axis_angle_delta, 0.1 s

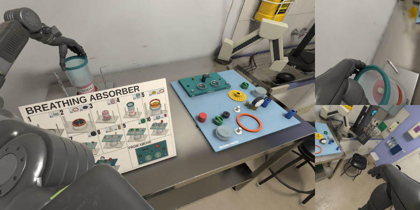R 363 -385 484, 0 0 -100, 100 0 0, 96, tips 15 -12 123, 21 106 124, 4 106 125, -13 107 122, -28 104 102. L 269 748 207, 0 0 -100, -94 -34 0, 96, tips 15 17 120, 21 -109 122, 4 -108 125, -12 -105 123, -28 -103 103. Base. Head 41 45. Camera 51 55 552, 53 46 -71, 66 -75 0

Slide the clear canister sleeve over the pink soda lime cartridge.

right position: 0.0 0.0 0.0; thumb: 0.0 0.0 0.0
left position: 0.1 0.1 -0.1; thumb: -0.4 -1.2 0.2; index: -0.2 1.4 0.4; middle: 0.1 1.0 0.1; ring: 0.1 0.6 0.1; little: 0.0 0.0 0.0
base: 0.0 0.0 0.0
